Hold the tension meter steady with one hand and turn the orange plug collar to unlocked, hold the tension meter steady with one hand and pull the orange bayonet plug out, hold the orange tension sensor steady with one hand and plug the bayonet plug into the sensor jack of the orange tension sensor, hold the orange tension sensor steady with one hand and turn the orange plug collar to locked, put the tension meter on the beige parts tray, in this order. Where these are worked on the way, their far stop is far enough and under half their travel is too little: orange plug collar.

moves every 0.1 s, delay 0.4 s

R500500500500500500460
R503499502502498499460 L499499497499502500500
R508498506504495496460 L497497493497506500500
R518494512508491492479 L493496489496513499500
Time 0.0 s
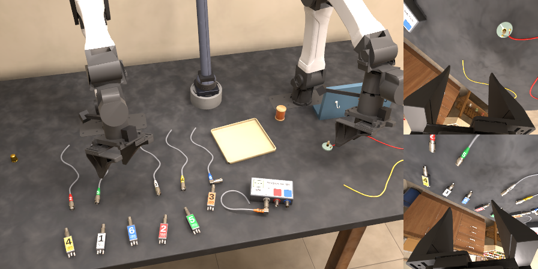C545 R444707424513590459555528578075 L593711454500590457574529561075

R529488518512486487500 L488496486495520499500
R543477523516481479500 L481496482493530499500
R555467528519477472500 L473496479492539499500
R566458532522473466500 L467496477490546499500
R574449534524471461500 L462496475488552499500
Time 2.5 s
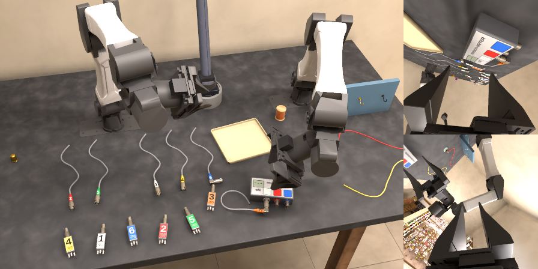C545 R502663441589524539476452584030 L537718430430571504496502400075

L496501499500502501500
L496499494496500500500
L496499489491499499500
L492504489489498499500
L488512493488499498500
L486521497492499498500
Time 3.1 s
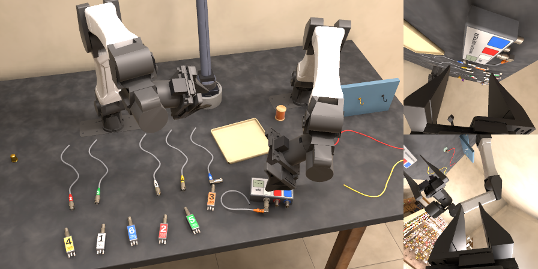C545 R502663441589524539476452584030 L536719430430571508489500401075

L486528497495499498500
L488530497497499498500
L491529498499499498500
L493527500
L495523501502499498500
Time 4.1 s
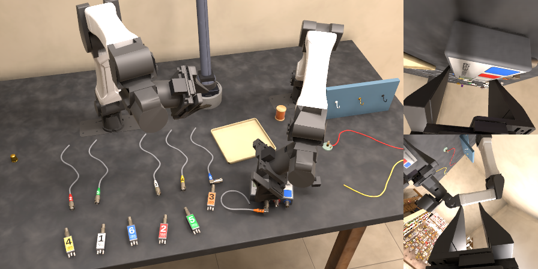C545 R502663441589524539476452584030 L529730429432573502488492401075

L501511503502500498460
L501511503502500498490
L501511503502500498490
L501511503502500498490
hold
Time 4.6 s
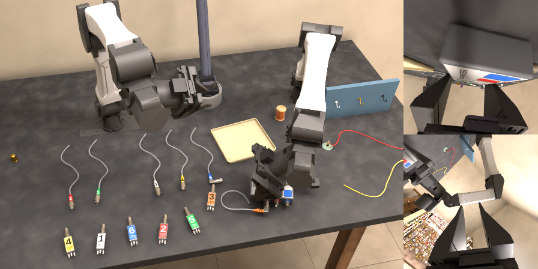C545 R502663441589524539476452584030 L529731429432573502489492401060

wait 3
R502498500501500499500 L502497501500500499500
R501498499500500499500 L504485499497501498500
L507474502496503495500
L510462506495505491500
L516444511491507485500
L519425514486510481500
L521412516480514476500
R501498499499500500500 L524410518477516472500
R502499498 L529419519475518467500
R502500498499500501500 L534434522475519462500
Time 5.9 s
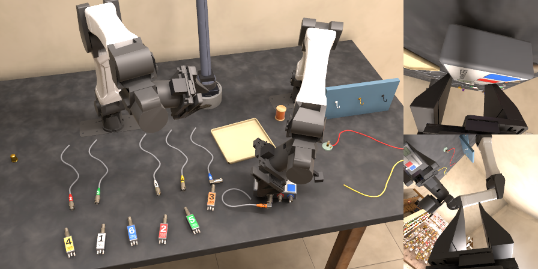C545 R502663441589524538477452584030 L532726431438578504485493401060

R506500498498501501500 L540452526476521456500
R511500500 L544465529476522452500
R522500502497500502500 L544469527473523451500
R533500507 L543470525471522451500
R544499512497498502500 L541465521467522452500
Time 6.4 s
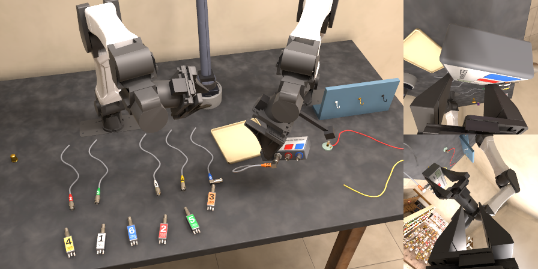C545 R502663441589524539477452584030 L537698437464593490462476411060

R552499515498497501500 L539459519464523454500
R558505515500498501500 L537456518461523455500
R560511514503498502500 L537455518461522457500
R559516514504499502500 L534458519462521460500
R556517514504500501500 L529463520465520465500
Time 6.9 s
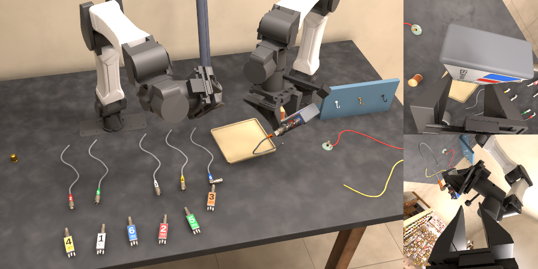C545 R512665444587526542475451584030 L547691451508595470428485432060

R548519512504501502500 L522470517470517473500
R539518511 L514477512476513480500
R528514508502502502500 L509481505
R519512506
L500485497489502497500
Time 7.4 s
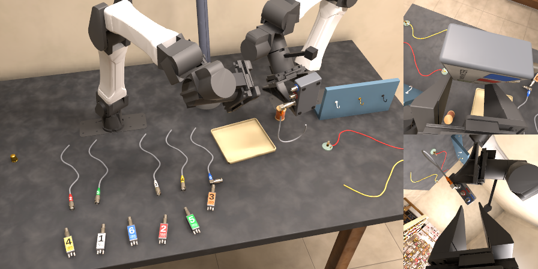C545 R529666452584526548469450581030 L557683462530572437409501458060

R508511500
R506509498502501502500
hold
hold
R504507499
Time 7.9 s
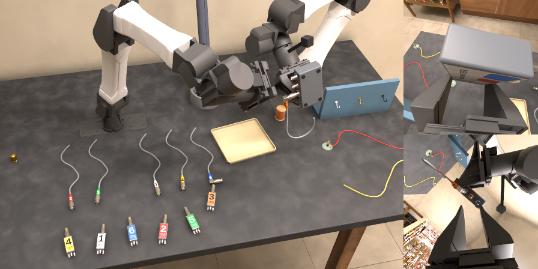C545 R538670457583525549469448580030 L561680466533557424406511467060

hold
hold
L499491497
R504504499501500500500
R509490500499500493500
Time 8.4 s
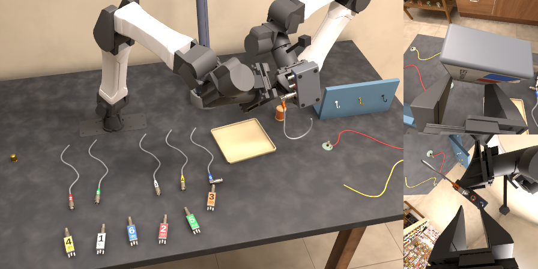C545 R539670457584525549470447579030 L561680466533555423406511468060

R515477501498499485500
R521489503501498482500
R523508505506497482500
R523521508508498487500
R523525509507500492500
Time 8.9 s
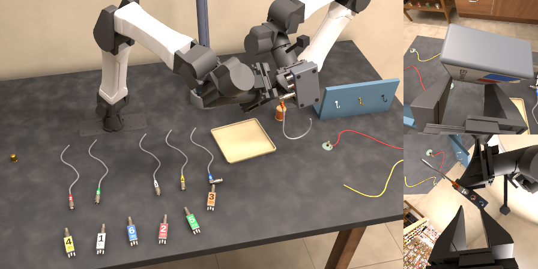C545 R540670456584524548469448580030 L560680466532555423406511469060

R524513508504500493500
R523501507501499494500
R517494504
R512494502499500496500
hold
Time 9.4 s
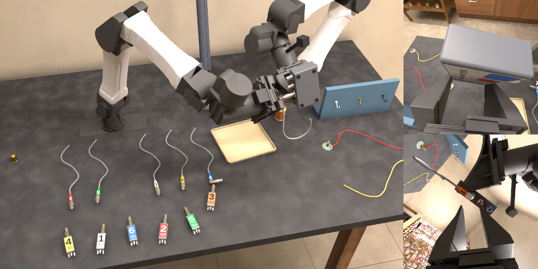C545 R546677458586511550463447576030 L560680466532555423406511469060

hold
R506497499499502498500
R505497502
R506498505500503498500
R507501508
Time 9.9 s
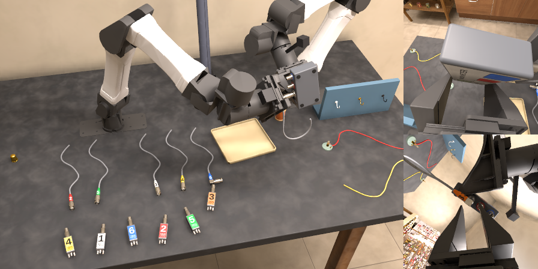C545 R550676460586507550460448576030 L560680466532555423406511469060

R506504509
R504506508501501500480
R503504507
hold
hold
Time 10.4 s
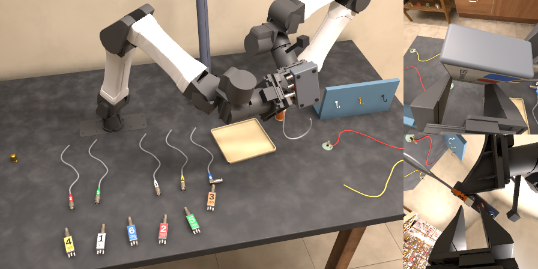C545 R551676461587506549461449577030 L560680466532555423406512469060

R502502503499501500500
R501503500493503498497
R502504497485506496497
R502503495474509493497
R502501493463513490497
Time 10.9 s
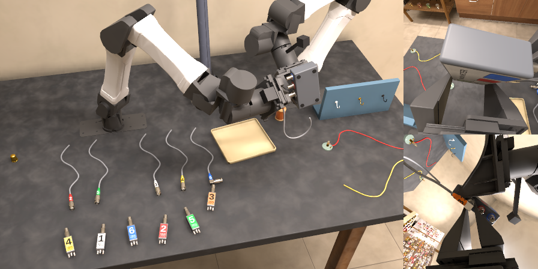C545 R552677462587506549461449576013 L560680466532555423406512469060

R503496491455516486497
R504492490450518483497
R503490489447519481497
R503488489446519481497
R502485489445519480506
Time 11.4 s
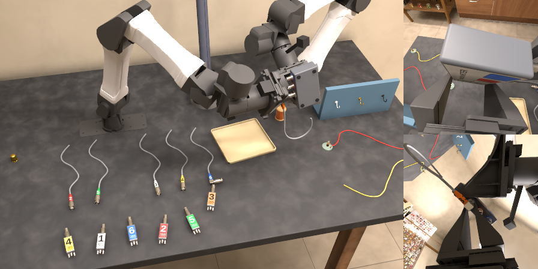C545 R552677462589508545461462584013 L561680466533555423406512469060

R501483488446519480500
R500481489445519479500
R500480489446519479500
R500486490447519481500
R501494491450518483500
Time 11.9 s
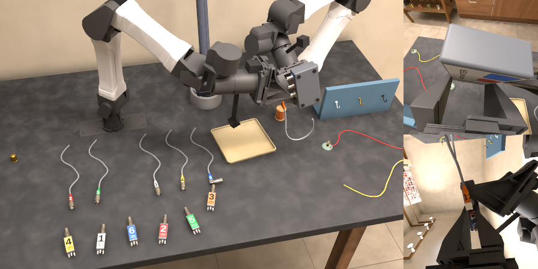C545 R552676462597510522476522595013 L561680466533555423406512468060

R501503495460514488500
R501510498470511493500
R501511498
R501510498488505499500
R501510498
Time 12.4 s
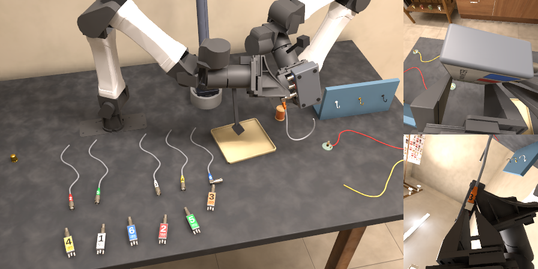C545 R552676463600499504498571571013 L561680466534554423406513468060

hold
R501509499497501501522
R501504500499501501500
R500498503502499500500
R498499504506498502500
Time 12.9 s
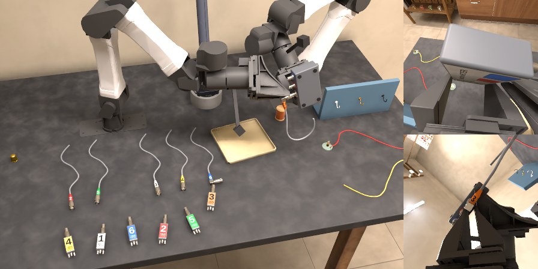C545 R552676463600493498507583556013 L561680466534554423406513468060

R495503505511497506500
R489512505518497514500
R482517506526498521500
R479514505532499526500
R478515504537500530500
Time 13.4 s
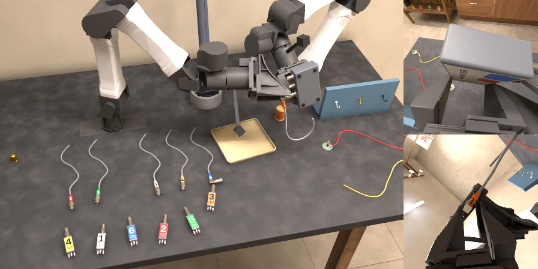C545 R552676463600494498506582556035 L561679465533554422406512468060

R480520505540501534500
R482525506541501537500
R484526507541500537500
R488527505539499536500
R494528500532499531500
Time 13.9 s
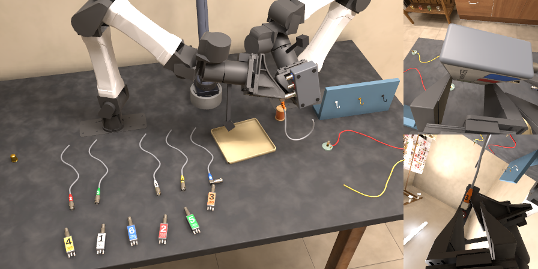C545 R548678463599513500491565576035 L560679465533554422406512469060

R497525497525499524500
R496520500
hold
hold
hold
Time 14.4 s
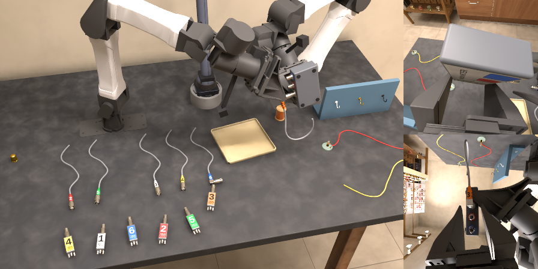C545 R548677460591540510478529593035 L560679465533554422406512469060

R504505502504498500500
R509505501504497497500
R510507500504497497500
R510509497
hold
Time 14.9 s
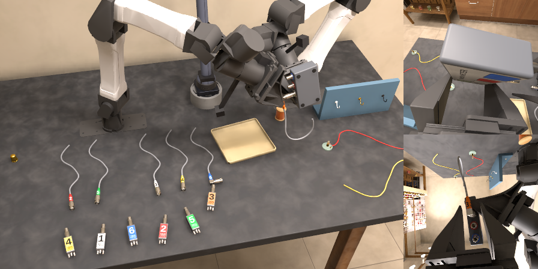C545 R547681461586548515474517595035 L560679465533554422406512469060

R505509497503499500500
hold
R502508499503500500465
hold
R502507498502500500500
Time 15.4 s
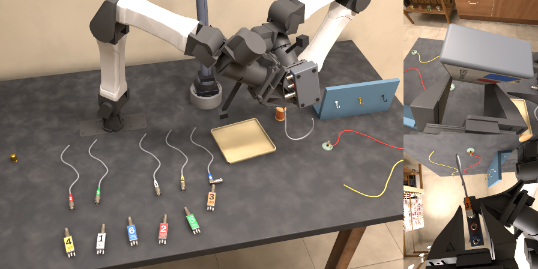C545 R549681461587546518472516595035 L560679465533554422406512469060

hold
R500509500502500502500 L500492498
R489515496502502506500 L504490499495498500500
R478523492502505511500 L509488500495497498500
R469531489503507515500 L514486501494496496500
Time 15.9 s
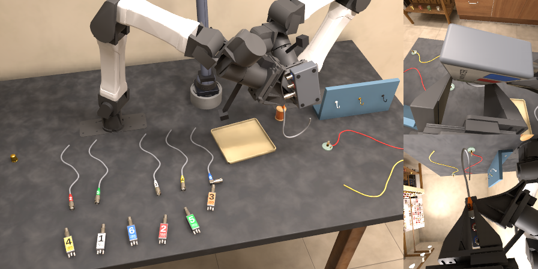C545 R549682460587545518472516595010 L560679465533554422406512469060

R461539487504508518500 L518483502493495495500
R455545486505510521500 L522481503492494495500
R449549485505511525500 L526479503491493494500
R445553484506512528500 L529477503490492493500
R452546489505510524500 L525477502490494494500
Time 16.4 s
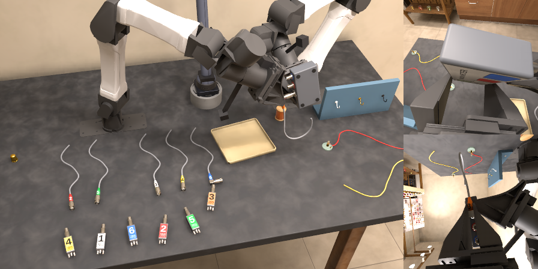C545 R549682460587545518473516595010 L561680466534555423406513468060

R469527497 L518482501
R480515500501503509500 L513485500493497497500
hold
L506489499
R493500499499501502500
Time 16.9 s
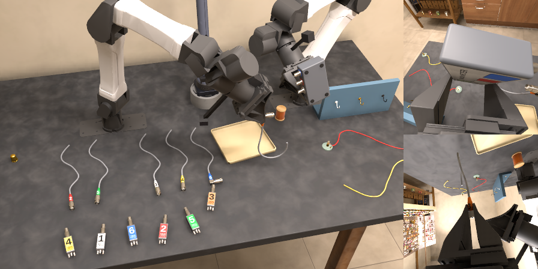C545 R538693456579560513480506598010 L567678467540551424409517463060

hold
hold
L504490499495499498500
hold
R492498499500503501500 L500493497495497504500
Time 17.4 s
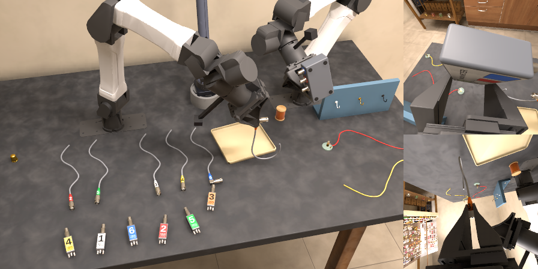C545 R534697456574566512481503598010 L569677467542549424409517461060

R487498500501506502500 L496497495496495512500
R478494497503511502500 L490504492497490523500
R467488494504516502500 L483513489499484534500
R457480490505521502500 L477518484499478544500
R450474486505525501500 L473523481499474550500
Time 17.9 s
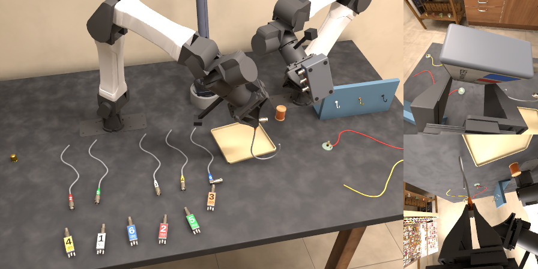C545 R534697456574566512482503598010 L569676467542549424410517461060

R446474486505527500500 L472526478499471554500
R443478486506527500500 L470528477499469555500
R442484487507527501500 L468528475499469556500
R443489488507527502500 L465526472499468557500
R444493490508527502500 L463524471498468557500
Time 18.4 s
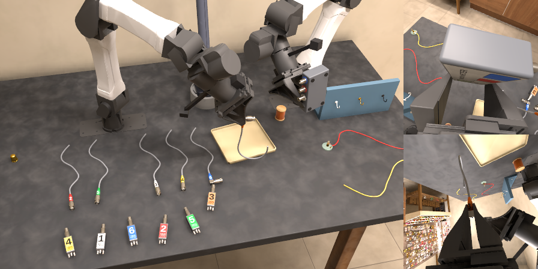C545 R523692453575566501499500600010 L565682463538563433418490444060

R444496493508527502500 L461521469498468557500
R443497493508527502500 L460523470499469556500
R443497492508527502500 L461526473500469555500
R443497491508527501500 L460526472501470555500
R442498491508527500500 L459523470501470556500
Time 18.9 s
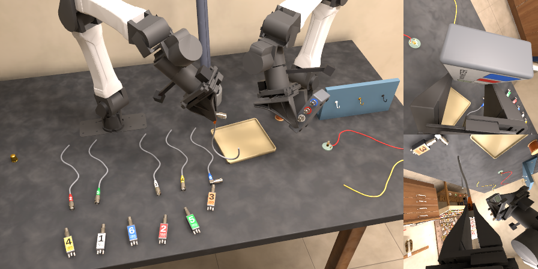C545 R505684446574564480529495596010 L558693455519581445460455420060

R444494493508526499500 L459520465500471557500
R448489495507524497500 L460518462499472558500
R451486494506523496500 L461520460498473557500
R453485493505523496500 L463524460498474556500
R458484491504521495500 L467534466499477550500
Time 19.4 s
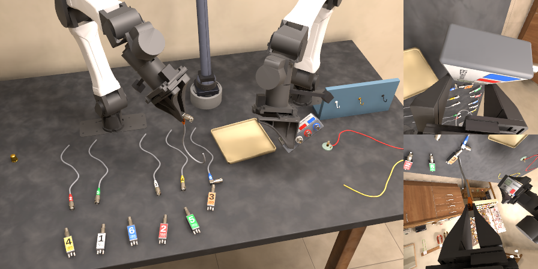C545 R485680441566564461557490581010 L549703446490585447519450416060

R465483491502518495500 L475544474501479542500
R476486494501512496500 L482546484503484531500
R487490499501507497500 L489541491504489521500
L492529495502493514500
L495519496500496509500
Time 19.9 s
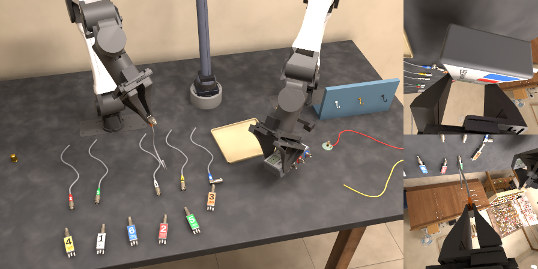C545 R467676435553565446579485560010 L541715435463571440567475430060

L497519500501498504500
L500520504503498501515
L501520505
hold
hold
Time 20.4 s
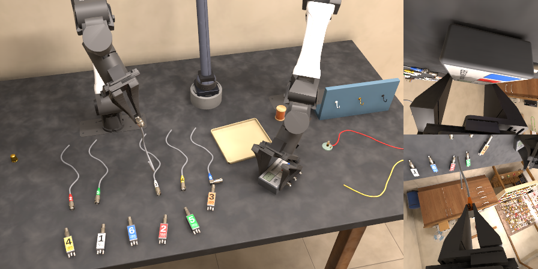C545 R462675434550565442583483553010 L539728434456566439577493437060

L503515505503499499500
hold
hold
hold
hold
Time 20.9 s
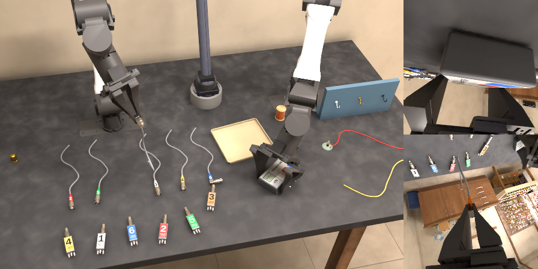C545 R462675434550565443583483553010 L539729434456566439578495437075

hold
hold
L501503504
R501491501 L500492504
L500481504505495498500
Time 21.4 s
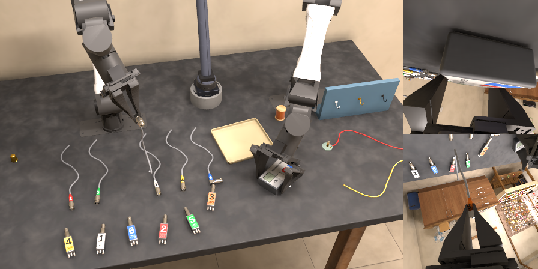C545 R462676434550566443583483553010 L539729434456566439578495437075

L499472504507489498500
L488467498510480497500
L475468492512471497500
L458481489515465496500
L445499489518461495463
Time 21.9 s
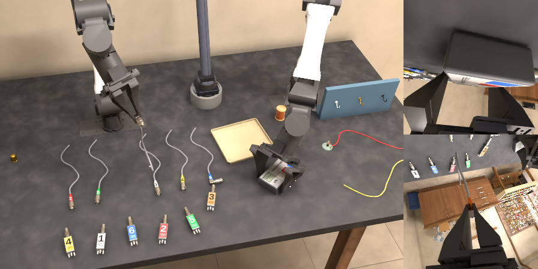C545 R462676434550566443583483553010 L539729434457568441578496438075

L439520490520461493500
L438531492518463492500
L447528493513470493500
L460522495508477494500
L480514499
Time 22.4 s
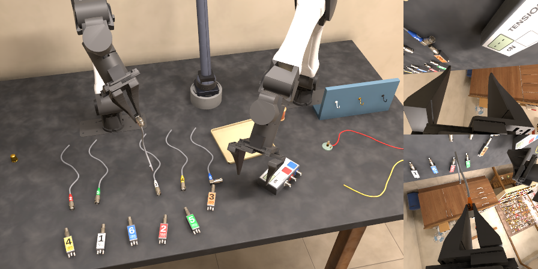C545 R462676434550566443583483553010 L522716427472573438591501459062

L495508501
hold
hold
hold
hold
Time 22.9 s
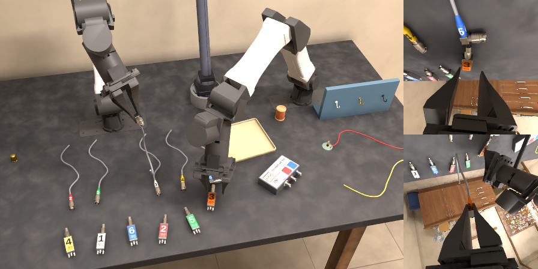C545 R462676434550566443583483553010 L500723423490581443599501484038

hold
hold
hold
hold
hold
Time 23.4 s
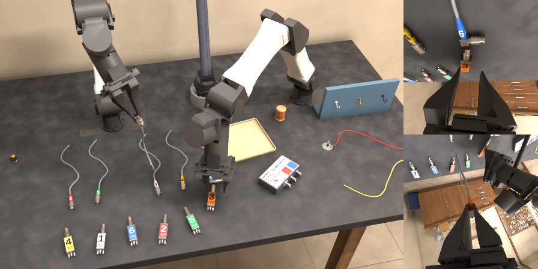C545 R462676434550566443583482553010 L501723424493582443599499487038

hold
hold
hold
hold
hold
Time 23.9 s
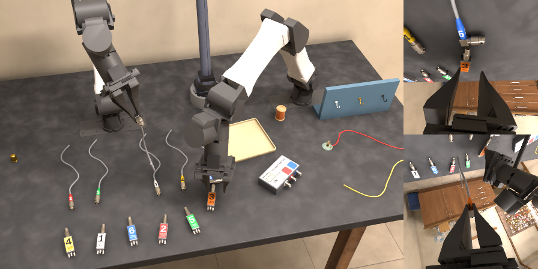C545 R462676435550566443583482553010 L501723424493582443599499488038

hold
hold
hold
hold
hold
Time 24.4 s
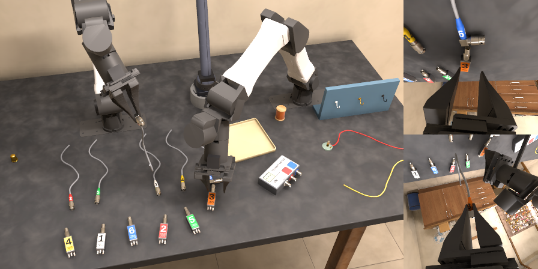C545 R462676435550566443583482553010 L501723424493582443599499488038

hold
hold
hold
hold
hold
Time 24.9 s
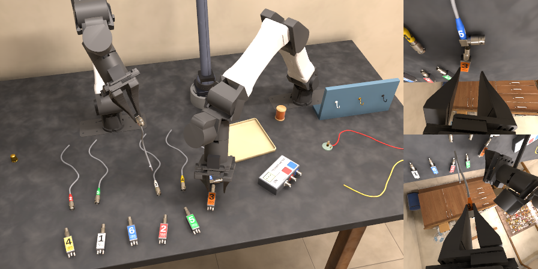C545 R462676435550566443583482553010 L501723424493582443599499488038

hold
hold
hold
hold
hold
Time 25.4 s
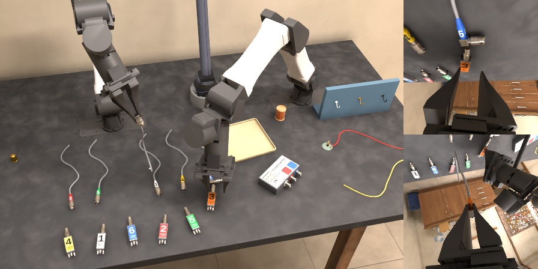C545 R462676435550566443583482553010 L501723424493582443599499488038

hold
hold
hold
hold
hold
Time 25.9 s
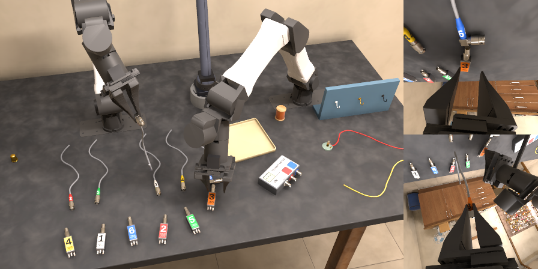C545 R462676435550566443583482553010 L501723424493582443599499488038

hold
hold
hold
hold
hold
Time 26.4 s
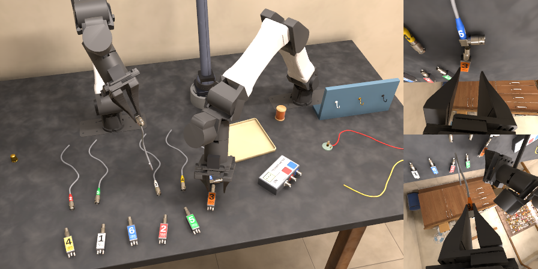C545 R462676435550566443583482553010 L501723424493582443599499488038

hold
hold
hold
hold
hold
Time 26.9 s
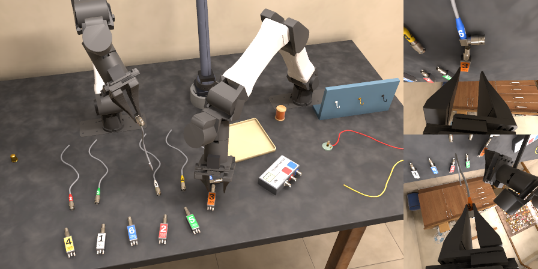C545 R462676435550566443583482553010 L501723424493582443599499488038

hold
hold
hold
hold
hold
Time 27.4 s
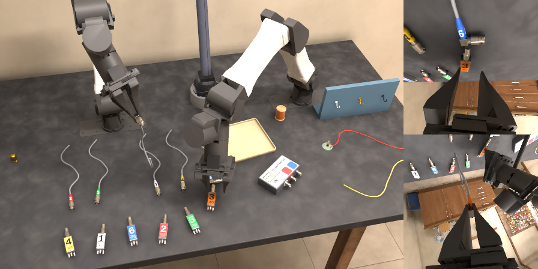C545 R462676435550566443583482553010 L501723424493582443599499488038

hold
hold
hold
hold
hold
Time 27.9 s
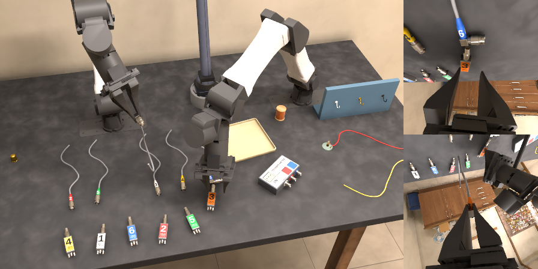C545 R462676435550566444583482553010 L501723424493582443599499488038

hold
hold
hold
hold
hold
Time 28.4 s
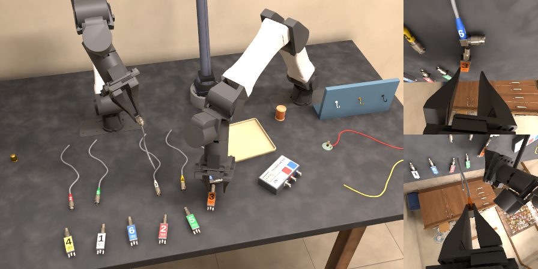C545 R462675435550566444583482553010 L501723424493582443599499488038

hold
hold
hold
hold
hold
